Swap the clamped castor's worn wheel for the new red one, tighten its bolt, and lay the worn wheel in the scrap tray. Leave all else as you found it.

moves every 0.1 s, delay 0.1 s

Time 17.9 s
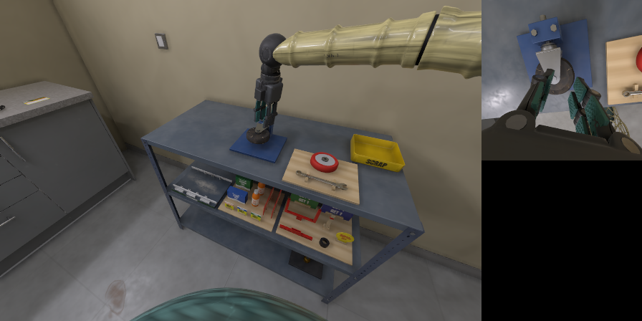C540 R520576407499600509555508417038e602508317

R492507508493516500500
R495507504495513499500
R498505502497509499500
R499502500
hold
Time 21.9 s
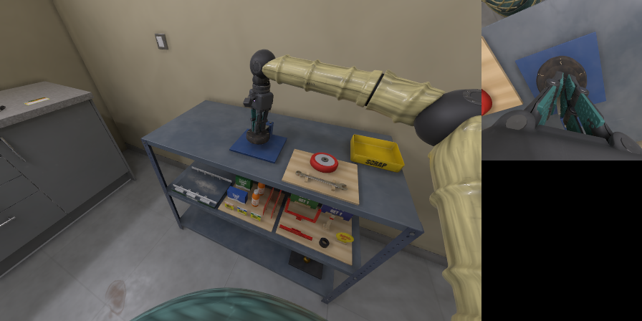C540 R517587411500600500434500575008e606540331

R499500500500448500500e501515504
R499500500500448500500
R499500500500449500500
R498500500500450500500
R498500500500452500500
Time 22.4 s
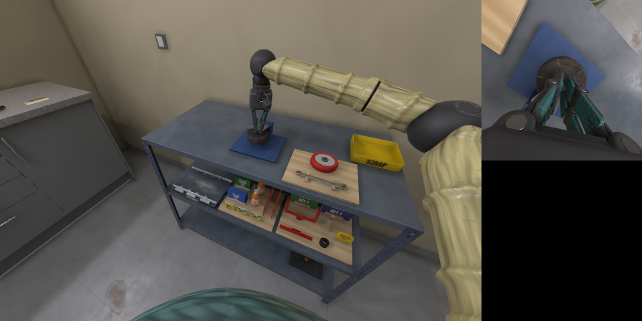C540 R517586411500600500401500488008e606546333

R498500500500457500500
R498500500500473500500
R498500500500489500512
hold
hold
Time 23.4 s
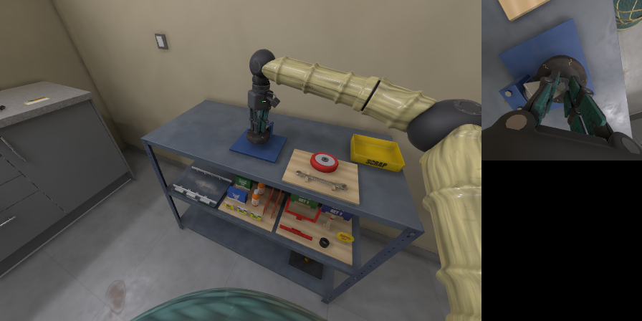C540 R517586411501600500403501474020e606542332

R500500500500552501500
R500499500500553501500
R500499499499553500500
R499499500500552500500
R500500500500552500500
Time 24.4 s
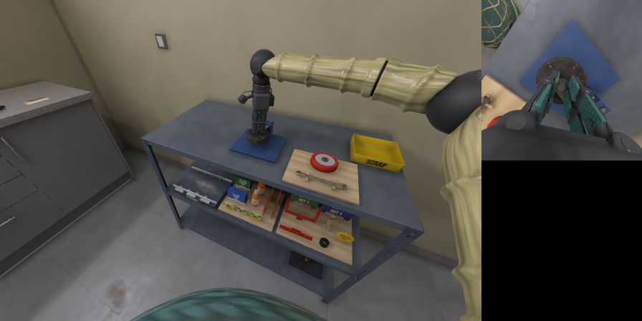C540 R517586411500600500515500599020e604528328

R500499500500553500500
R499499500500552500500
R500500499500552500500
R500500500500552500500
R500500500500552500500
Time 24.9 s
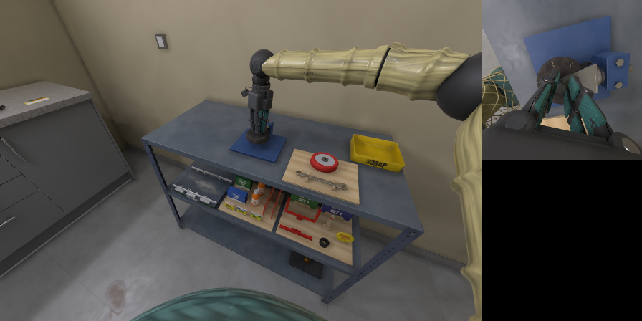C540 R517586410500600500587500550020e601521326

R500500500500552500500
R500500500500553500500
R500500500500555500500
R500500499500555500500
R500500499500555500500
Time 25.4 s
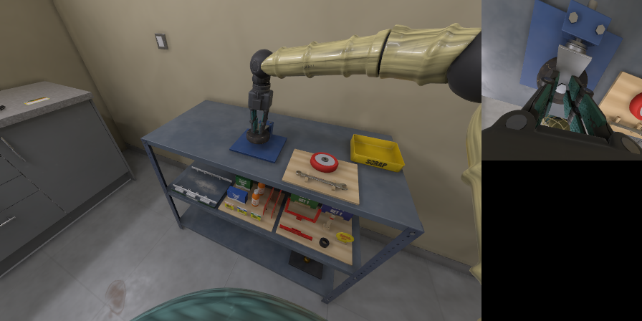C540 R517586411500600500588500453020e596512322

R500500500500555500500
R500500500499554500500
R500500500499546500500e490489496
R501500500500534499500
R501500500500519499500
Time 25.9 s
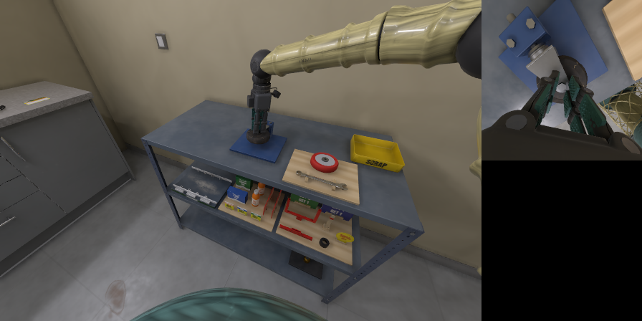C540 R517586411500600500514500401020e589503319

R500500500500507500500
hold
R500500500
R499500500500500500480
hold
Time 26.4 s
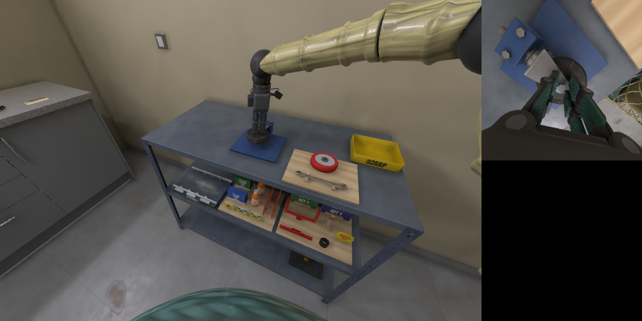C540 R517586411500600500502500400018e587501318

R500500500
hold
hold
hold
R500500500500476500500
R500500500500453500500
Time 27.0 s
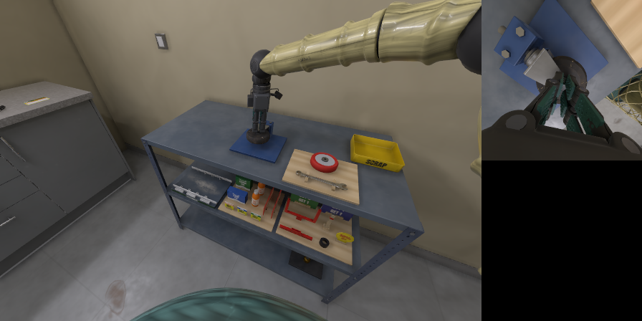C540 R517586411500600500502500400008e588501318

R500499500500446500500
R500499500500445501500
R499499500500445501500
R499499500500445500500
R499499500500446501500
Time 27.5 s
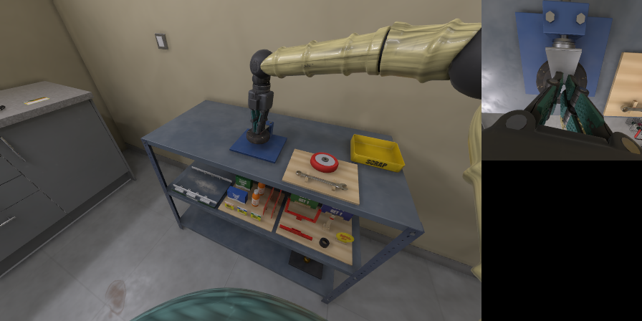C540 R517586410500600500584500445008e595511322

R499499500500447501500
R499499500500447501500
R499499500500448501500
R499499500500448501500
R499499500500448501500
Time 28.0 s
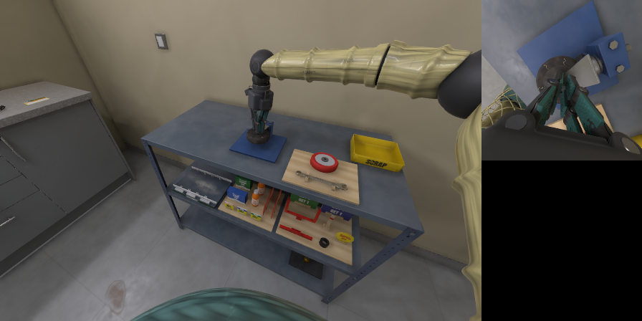C540 R517586410500600500591500541008e601521325

R499499500500448500500
R499499500500448500500
R499499500500447501500
R499499500500447501500
R499499500500448500500
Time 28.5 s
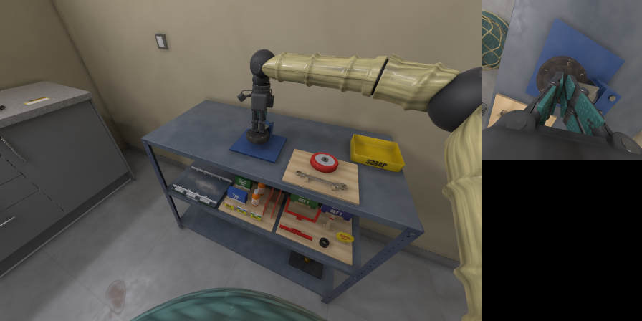C540 R517586411500600500505500600008e604531328

R499499500500448500500
R499499500499448500500
R499499500500448500500
R498499500500447501500
R499499500500447501500
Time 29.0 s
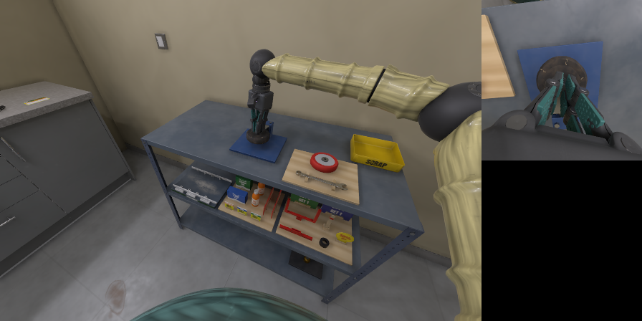C540 R517586411501600500426500567008e605536330

R499499500500448500500
R498499500500448500500e501514504
R498500500500452501500
R498500500500470501500
R499500500500488500512
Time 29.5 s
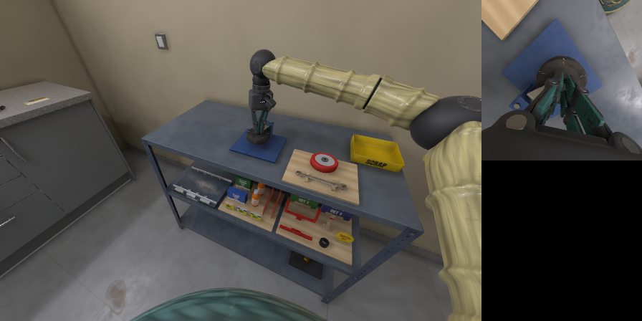C540 R517587411500600500403500476008e606543332

hold
hold
hold
R499500499500505500500e499493498
R499500500500524500500e497478494
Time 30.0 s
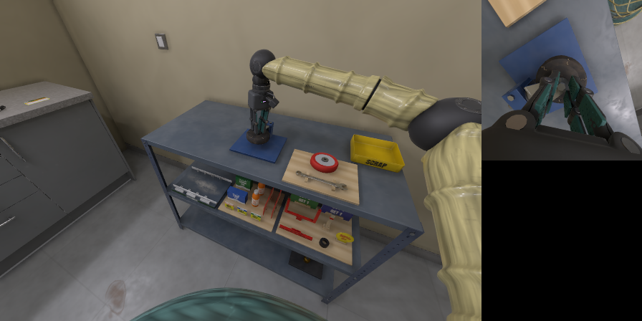C540 R517587411500600500406500466020e606544332

R500499500500543500500
R500499499500551500500
R500500500500553500500
R500500500500553500500
R500499500500552500500
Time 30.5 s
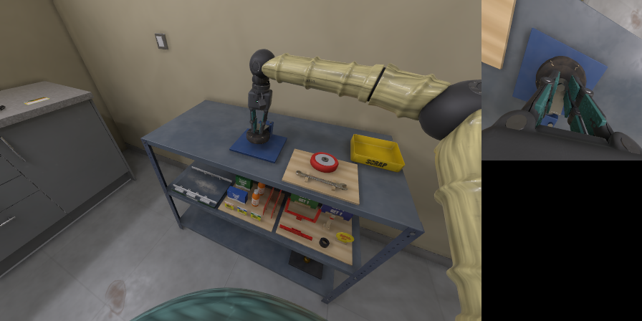C540 R517586411500600500408500539020e605534329

R500500500500552500500
R500499500500552500500
R500500499500552500500
R500500500500552500500
R500500500500553500500
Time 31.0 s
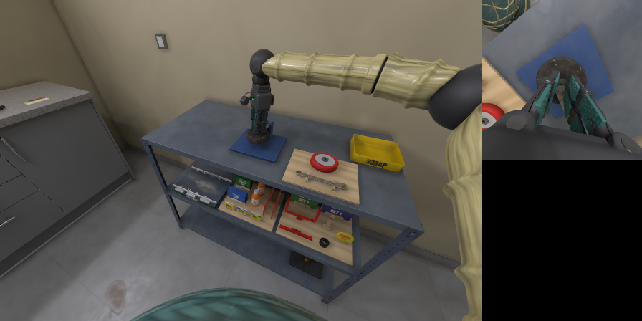C540 R517586411500600500482500598020e603526327

R500499500500553500500
R500500500500552500500
R500500500500552500500
R500500500500553500500
R501500499500554499500
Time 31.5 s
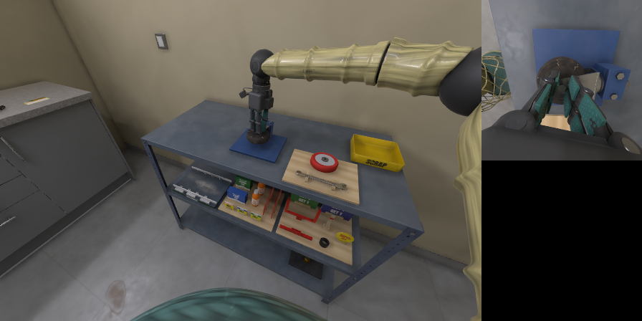C540 R517586411500600500573500569020e599518324

R500500499500553499500
R500500500500549500500e487480493
R500500500500547500500e491486495
R500500500500550500500
R500500500500553500500
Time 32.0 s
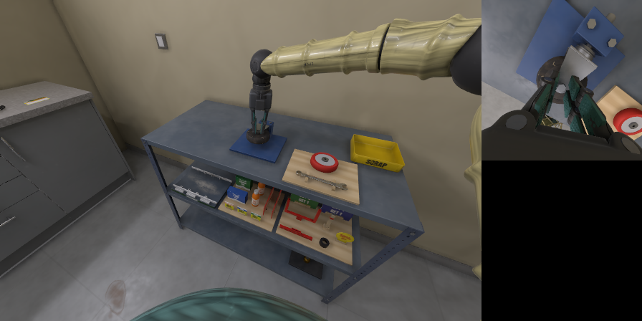C540 R517586411500600500598500479020e594508321

R500500500500554500500
R500500500500555499500
R501500500500555499500
R500500500500553500500
R500500500500545500500
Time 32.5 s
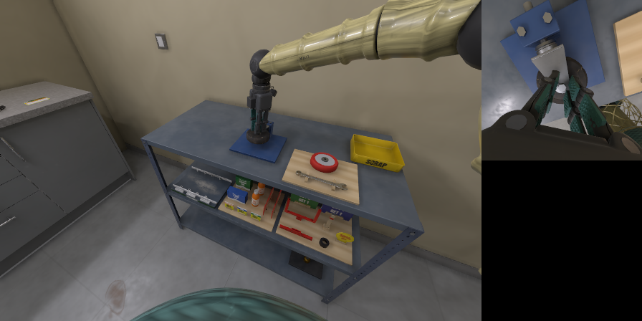C540 R517586411500600500533500406020e585498317

R500500500500534500500
R500500499500518500500
R500500499
hold
R500500500500500500480
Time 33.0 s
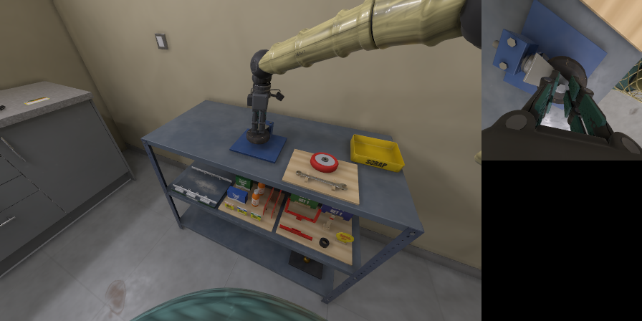C540 R517586411500600500482500402020e579493314

hold
hold
hold
hold
hold
R500500500500477500500
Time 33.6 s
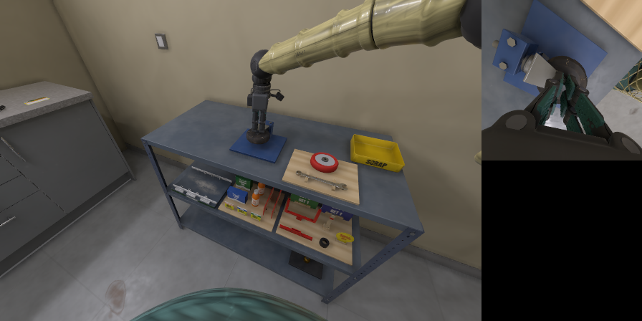C540 R517586410500600500482500402008e579493314

R500500500500454500500
R500500500500445500500
R500500500500445500500
R500500500500445500500
R500500500500445500500
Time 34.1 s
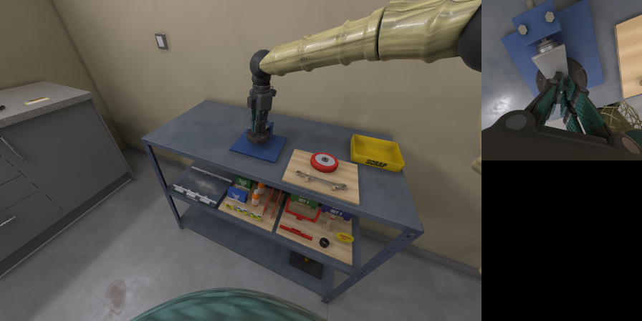C540 R517586410500600500563500422008e590503319

R499500500499445501500
R499500500499445501500
R499500500500445501500
R499500500500445501500
R499500500500446501500
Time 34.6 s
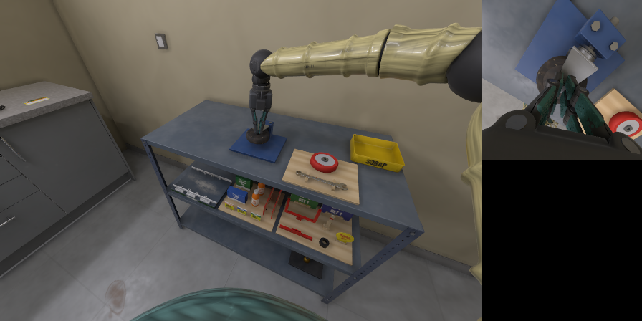C540 R517586411500600500600500505008e597513323

R499500500500447501500
R499500500500448500500
R499500500500448500500
R499500500500448501500
R499500500499448501500
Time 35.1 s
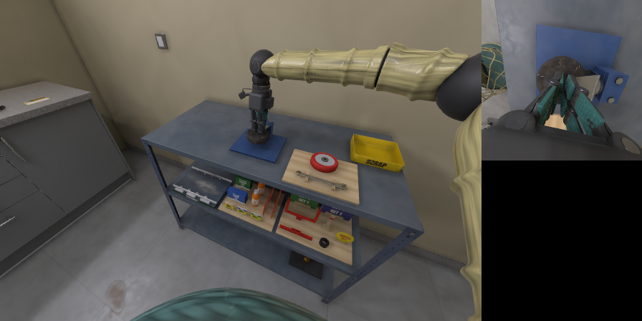C540 R517586411500600500540499592008e602524326

R499500500500448500500
R499500500500447500500
R499500500500447501500
R499500500500448501500
R499500500500448500500
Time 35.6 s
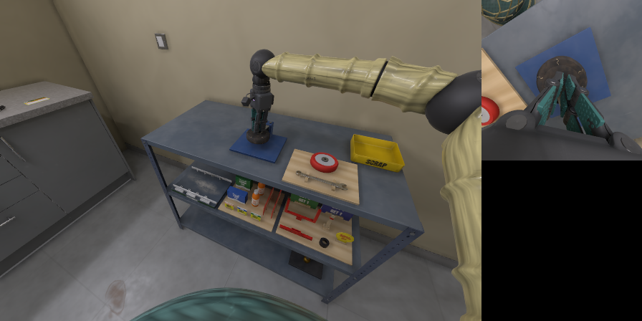C540 R517586411500600500445500584008e605533329

R499500500500448500500
R499500500500448500500
R499500500500447500500
R499500500500455500500
R499500500500474500500
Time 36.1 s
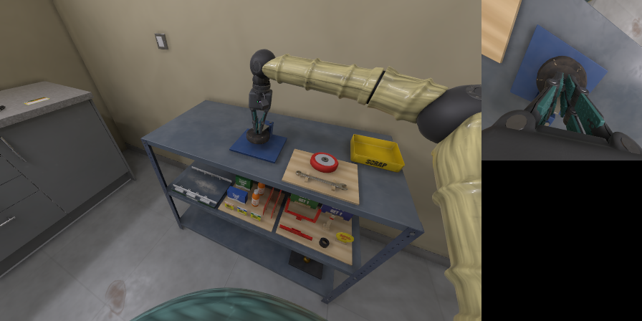C540 R517586411500600500400500510008e606538330

R499500500500491500512
R499500500500498500500
hold
hold
R499499500500508500500
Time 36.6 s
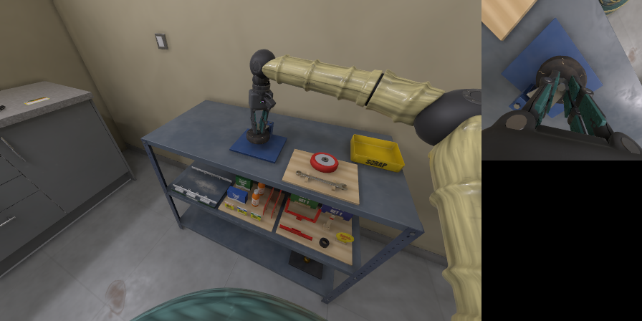C540 R517587411500600500401500486020e606539331

R499499500500529500500
R500500500500546500500
R500500499500551500500
R500500499500552500500
R500500500500552500500
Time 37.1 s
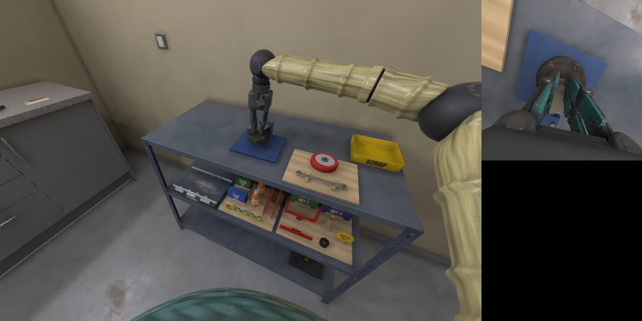C540 R517586411500600500409500543020e605535330

R500499500500552500500
R500500500500553500500
R500500500500553500500
R500500500500552500500
R500500500500552500500
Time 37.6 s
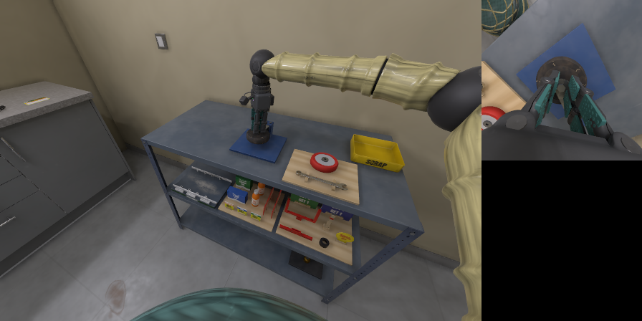C540 R517586411500600500496500600020e603526327

R500500500500552500500
R500499500500552500500
R500500500500552500500
R500500500500552500500
R500500499500553500500
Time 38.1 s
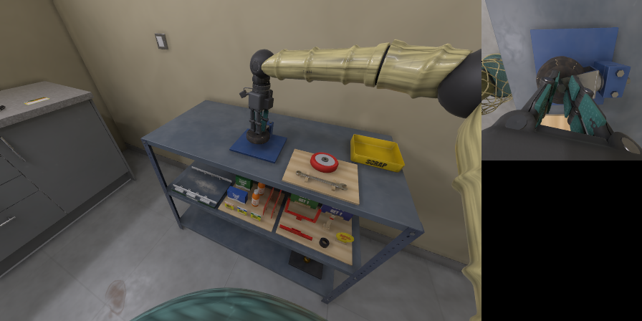C540 R517586411500600500581500558020e599517324

R500500499500555500500
R500500500500555499500
R500500500500555499500
R500500500500555500500
R500500499500555500500
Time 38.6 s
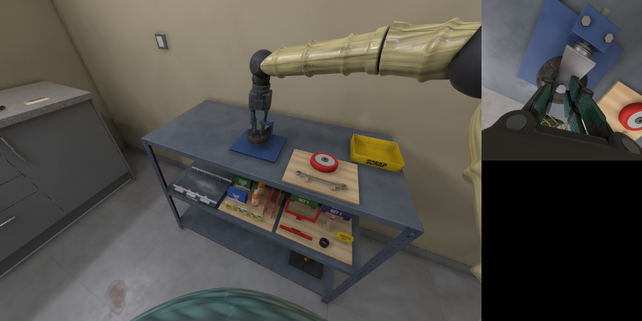C540 R517586411500600500595500469020e594509321

R500500500500555500500
R501500500500555500500
R501500500500555500500
R500500500500555499500
R500500500500548499500
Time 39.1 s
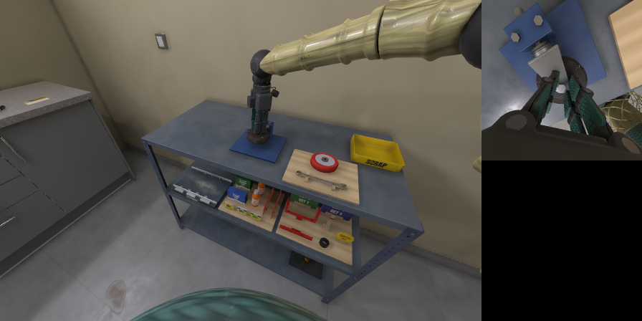C540 R517586411500600500521500402020e585498317

R500500500500538500500
R501500500500524500500
R500500500500510500500
hold
hold
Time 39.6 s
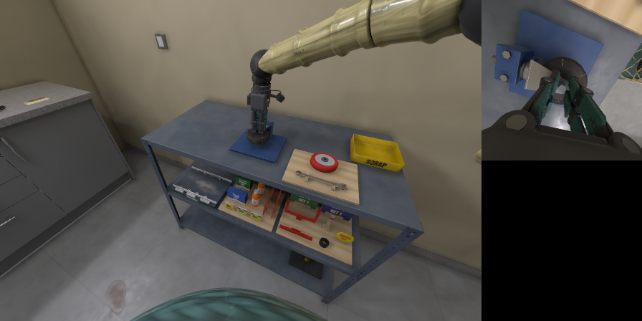C540 R517586411500600500462500407020e577492314

R500500500500500500480
hold
hold
hold
hold
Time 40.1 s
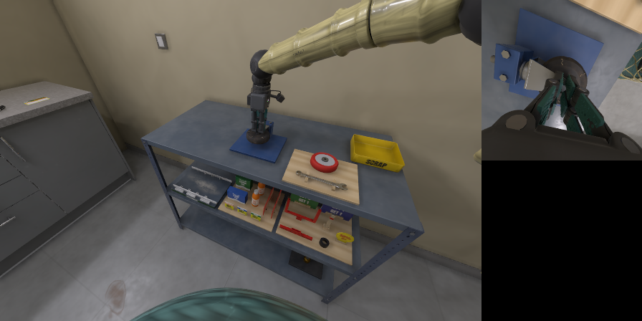C540 R517586411500600500462500407008e577492314

hold
R500499500500476500500
R500499500500453500500
R500499500500445501500
R500499500500445501500
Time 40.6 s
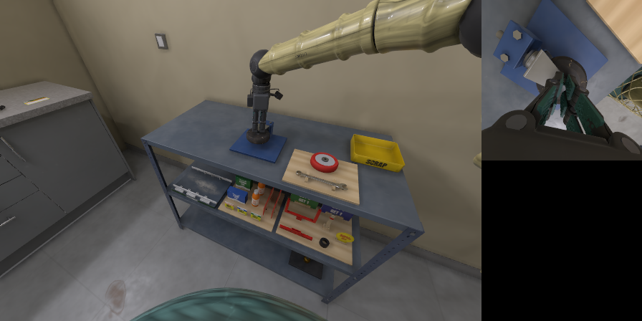C540 R517586410500600500506500400007e582496315

R500499500500445501500
R500499500500445501500
R499499500500445500500e515519508
R499499500500445500500
R499499500499445501500
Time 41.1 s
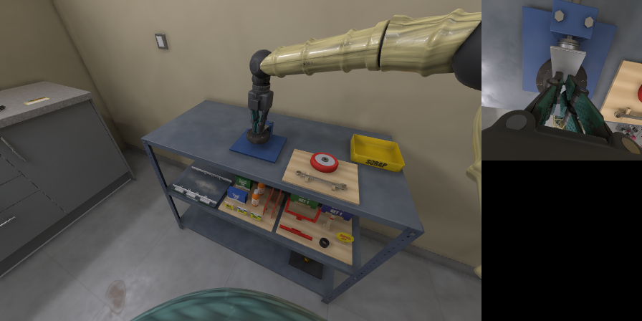C540 R517587411501600501594500465007e594509321

R499499500499446501500
R499499500500447501500
R499499500500447501500
R499499500500447500500
R499499500500448501500
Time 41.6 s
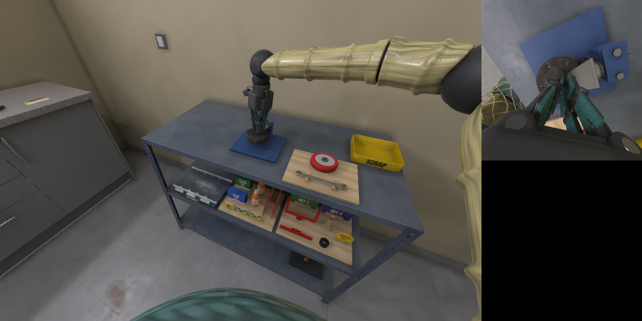C540 R517587411501600500579499561007e600519325

R499499500500448501500
R499499500500448500500
R499499500500448500500
R499499500500447501500
R499499500500447501500
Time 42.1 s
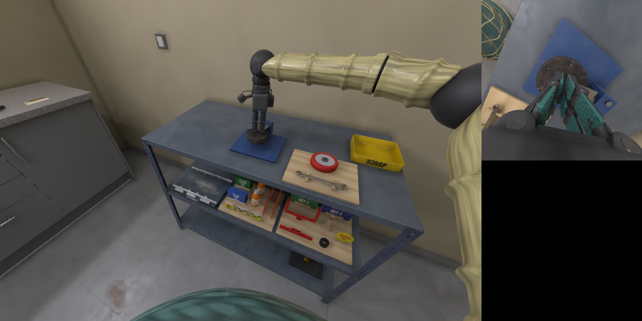C540 R517587411500600500492500600007e604528328

R499499500500448500500
R499499500500448500500
R499499500500448500500
R499499500500448500500
R499499500500448500500
